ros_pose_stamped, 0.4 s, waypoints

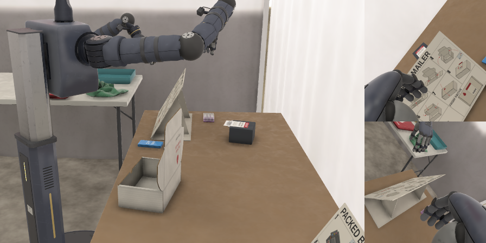R 536 -317 1227, 0 1 -100, 34 94 1, 42, tips 15 18 124, 21 76 125, 4 75 125, -12 76 122, -28 78 109. L 537 122 1117, 0 0 -100, -34 94 0, 71, tips 15 -4 125, 21 -90 125, 4 -90 126, -12 -90 122, -28 -92 108. Base. Camera -744 -1510 1516, 65 69 -33, 73 -69 1
right_pose: {position: {x: 0.5365, y: -0.3174, z: 1.2267}, orientation: {x: -0.174, y: -0.985, z: -0.003, w: 0.001}}
right_gripper: {position: 0.0420}
right_thumb: {thumb_x: 0.0145, thumb_y: 0.0184, thumb_z: 0.1243}
right_index: {index_x: 0.0212, index_y: 0.0756, index_z: 0.1254}
right_middle: {middle_x: 0.0036, middle_y: 0.0753, middle_z: 0.1252}
right_ring: {ring_x: -0.0124, ring_y: 0.0760, ring_z: 0.1218}
right_little: {little_x: -0.0279, little_y: 0.0775, little_z: 0.1091}
left_pose: {position: {x: 0.5372, y: 0.1224, z: 1.1170}, orientation: {x: 0.174, y: -0.985, z: 0.001, w: 0.000}}
left_gripper: {position: 0.0711}
left_thumb: {thumb_x: 0.0148, thumb_y: -0.0036, thumb_z: 0.1247}
left_index: {index_x: 0.0205, index_y: -0.0899, index_z: 0.1254}
left_middle: {middle_x: 0.0038, middle_y: -0.0895, middle_z: 0.1255}
left_ring: {ring_x: -0.0124, ring_y: -0.0903, ring_z: 0.1217}
left_little: {little_x: -0.0280, little_y: -0.0919, little_z: 0.1081}
base: {forward: 0.0000, left: 0.0000, turn_left: 0.000}

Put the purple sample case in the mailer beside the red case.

right_pose: {position: {x: 0.5370, y: -0.3166, z: 1.2266}, orientation: {x: -0.174, y: -0.985, z: -0.003, w: 0.001}}
right_gripper: {position: 0.0422}
right_thumb: {thumb_x: 0.0147, thumb_y: 0.0191, thumb_z: 0.1246}
right_index: {index_x: 0.0212, index_y: 0.0755, index_z: 0.1254}
right_ring: {ring_x: -0.0124, ring_y: 0.0763, ring_z: 0.1218}
right_little: {little_x: -0.0279, little_y: 0.0774, little_z: 0.1091}
left_pose: {position: {x: 0.5379, y: 0.1231, z: 1.1164}, orientation: {x: 0.174, y: -0.985, z: 0.001, w: 0.001}}
left_gripper: {position: 0.0717}
left_thumb: {thumb_x: 0.0148, thumb_y: -0.0032, thumb_z: 0.1246}
left_index: {index_x: 0.0205, index_y: -0.0895, index_z: 0.1254}
left_middle: {middle_x: 0.0038, middle_y: -0.0897, middle_z: 0.1256}
left_ring: {ring_x: -0.0123, ring_y: -0.0899, ring_z: 0.1217}
left_little: {little_x: -0.0279, little_y: -0.0919, little_z: 0.1081}
base: {forward: 0.1181, left: 0.0116, turn_left: 0.205}
